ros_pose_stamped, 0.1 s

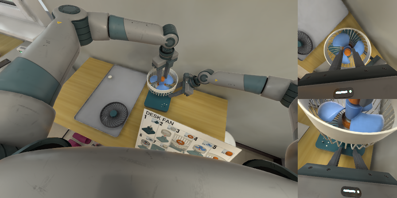R 573 -105 825, 6 59 -80, 100 -10 0, 46. L 576 -29 969, 0 0 -100, 66 -75 0, 38. Base. Head 6 60. Camera 118 4 1511, 49 5 -87, 10 -99 0
right_pose: {position: {x: 0.5729, y: -0.1048, z: 0.8247}, orientation: {x: -0.704, y: -0.638, z: -0.233, w: 0.211}}
right_gripper: {position: 0.0459}
left_pose: {position: {x: 0.5764, y: -0.0287, z: 0.9692}, orientation: {x: -0.936, y: -0.351, z: -0.003, w: 0.001}}
left_gripper: {position: 0.0377}
base: {forward: 0.0000, left: 0.0000, turn_left: 0.000}
head: {pan: 0.101, tilt: 1.052}

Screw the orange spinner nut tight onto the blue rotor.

right_pose: {position: {x: 0.5723, y: -0.1031, z: 0.8118}, orientation: {x: -0.705, y: -0.638, z: -0.230, w: 0.208}}
right_gripper: {position: 0.0464}
left_pose: {position: {x: 0.5774, y: -0.0286, z: 0.9683}, orientation: {x: -0.931, y: -0.365, z: -0.002, w: 0.001}}
